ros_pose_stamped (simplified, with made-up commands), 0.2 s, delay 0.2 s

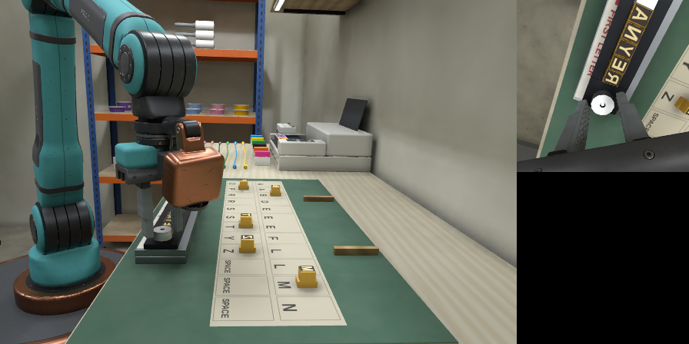R 542 -375 62, 0 0 -100, 65 76 0, 34. Camera 777 -855 263, -19 96 -22, 98 20 3
pose: {position: {x: 0.5418, y: -0.3754, z: 0.0624}, orientation: {x: -0.345, y: -0.939, z: 0.001, w: 0.001}}
gripper: {position: 0.0337}

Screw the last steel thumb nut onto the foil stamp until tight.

pose: {position: {x: 0.5411, y: -0.3759, z: 0.0627}, orientation: {x: 0.178, y: -0.984, z: 0.001, w: 0.001}}
gripper: {position: 0.0331}
